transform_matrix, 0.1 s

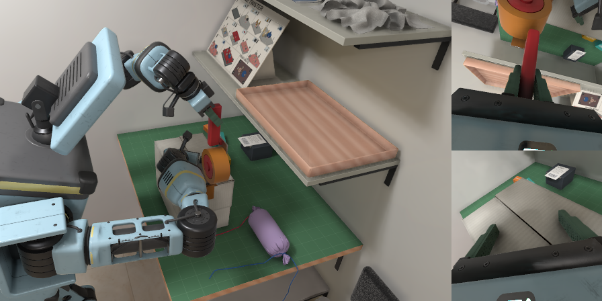R 517 154 1054, 53 72 -45, 81 -58 2, 110. L 529 -33 1306, 61 -2 -79, -1 100 -3, 22. Base. Camera 149 -892 1861, 36 73 -58, 92 -39 7
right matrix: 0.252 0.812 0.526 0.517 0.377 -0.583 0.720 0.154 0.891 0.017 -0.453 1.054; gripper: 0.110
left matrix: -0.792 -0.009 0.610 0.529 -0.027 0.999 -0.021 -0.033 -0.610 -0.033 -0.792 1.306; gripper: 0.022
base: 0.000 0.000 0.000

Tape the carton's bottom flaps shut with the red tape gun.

right matrix: 0.261 0.811 0.524 0.518 0.390 -0.585 0.711 0.154 0.883 0.019 -0.469 1.047
left matrix: -0.792 -0.009 0.611 0.529 -0.050 0.997 -0.050 -0.015 -0.609 -0.070 -0.790 1.305; gripper: 0.000
